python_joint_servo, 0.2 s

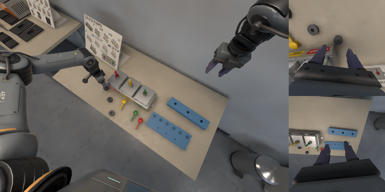R joints 126 20 -126 80 -74 36 -34, 570 -180 459, 1 0 -100, -2 -100 0, 46. L joints 86 51 -125 74 -53 8 81, 495 455 109, -1 0 -100, 57 82 0, 65. Torso joints 505. Base. Head 19 69. Camera 213 18 862, 34 12 -93, 32 -95 0
right.servo_j([2.196, 0.345, -2.196, 1.404, -1.290, 0.634, -0.590])
right.gripper.move(0.046)
left.servo_j([1.502, 0.896, -2.188, 1.291, -0.919, 0.133, 1.413])
left.gripper.move(0.065)
torso.move(0.505)
base.move(0.000, 0.000, 0.000)
head.move(0.330, 1.198)

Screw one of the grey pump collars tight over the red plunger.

right.servo_j([2.193, 0.346, -2.196, 1.405, -1.287, 0.631, -0.588])
left.servo_j([1.388, 0.856, -2.176, 1.192, -0.833, 0.137, 1.458])
torso.move(0.506)
head.move(0.329, 1.195)
